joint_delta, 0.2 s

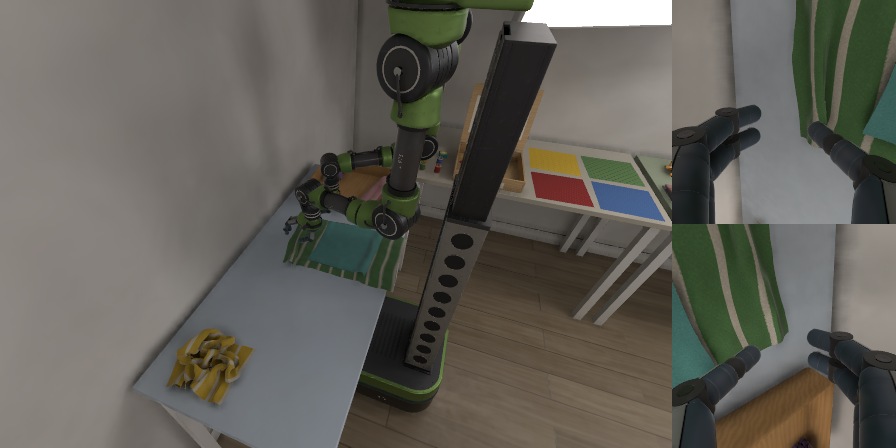R joints -25 -5 88 1 -86 25, 460 -78 905, 59 0 -80, 80 0 59, 42, tips 0 -30 146, 12 29 147, -12 29 147. L joints -21 -7 89 1 -87 20, 460 105 903, 59 0 -81, -81 0 -59, 42, tips 0 30 146, 12 -29 147, -12 -29 147. Torso joints 840. Base. Camera -17 900 1760, 27 -70 -66, -93 -36 0

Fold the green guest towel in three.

R502505493500500498501t500500500i500501500m500500500 L502505493501500498501t500501500i500500500m500500500 B500500500
